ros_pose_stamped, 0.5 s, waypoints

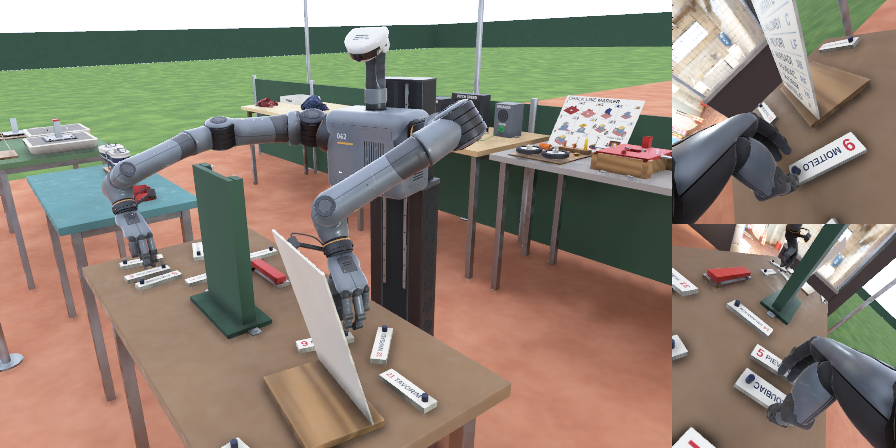R 652 -357 52, -1 -1 -100, 26 96 -1, 45, tips 16 16 124, 26 77 125, 6 77 125, -13 40 67. L 589 291 51, -1 -1 -100, -44 -90 1, 29, tips 17 -24 124, 26 -69 125, 6 -70 124, -13 -40 67. Base. Camera 1345 895 612, -73 -60 -34, -63 78 -3
right_pose: {position: {x: 0.6523, y: -0.3575, z: 0.0519}, orientation: {x: -0.134, y: -0.991, z: 0.005, w: 0.004}}
right_gripper: {position: 0.0446}
right_thumb: {thumb_x: 0.0165, thumb_y: 0.0159, thumb_z: 0.1238}
right_index: {index_x: 0.0263, index_y: 0.0770, index_z: 0.1250}
right_middle: {middle_x: 0.0056, middle_y: 0.0770, middle_z: 0.1251}
right_ring: {ring_x: -0.0131, ring_y: 0.0403, ring_z: 0.0668}
left_pose: {position: {x: 0.5891, y: 0.2912, z: 0.0513}, orientation: {x: 0.974, y: -0.227, z: -0.003, w: 0.006}}
left_gripper: {position: 0.0288}
left_thumb: {thumb_x: 0.0167, thumb_y: -0.0243, thumb_z: 0.1238}
left_index: {index_x: 0.0256, index_y: -0.0695, index_z: 0.1249}
left_middle: {middle_x: 0.0056, middle_y: -0.0697, middle_z: 0.1245}
left_ring: {ring_x: -0.0131, ring_y: -0.0404, ring_z: 0.0666}
base: {forward: 0.0000, left: 0.0000, turn_left: 0.000}

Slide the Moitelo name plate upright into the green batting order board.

right_pose: {position: {x: 0.6524, y: -0.3572, z: 0.0519}, orientation: {x: -0.134, y: -0.991, z: 0.005, w: 0.004}}
right_gripper: {position: 0.0448}
right_thumb: {thumb_x: 0.0166, thumb_y: 0.0159, thumb_z: 0.1238}
right_index: {index_x: 0.0266, index_y: 0.0770, index_z: 0.1250}
right_middle: {middle_x: 0.0056, middle_y: 0.0766, middle_z: 0.1250}
right_ring: {ring_x: -0.0131, ring_y: 0.0401, ring_z: 0.0663}
left_pose: {position: {x: 0.6281, y: 0.2705, z: 0.0486}, orientation: {x: 0.974, y: -0.226, z: -0.005, w: 0.007}}
left_gripper: {position: 0.0445}
left_thumb: {thumb_x: 0.0167, thumb_y: -0.0164, thumb_z: 0.1238}
left_index: {index_x: 0.0266, index_y: -0.0774, index_z: 0.1249}
left_middle: {middle_x: 0.0056, middle_y: -0.0775, middle_z: 0.1245}
left_ring: {ring_x: -0.0131, ring_y: -0.0404, ring_z: 0.0667}
base: {forward: -0.0001, left: 0.0000, turn_left: 0.000}
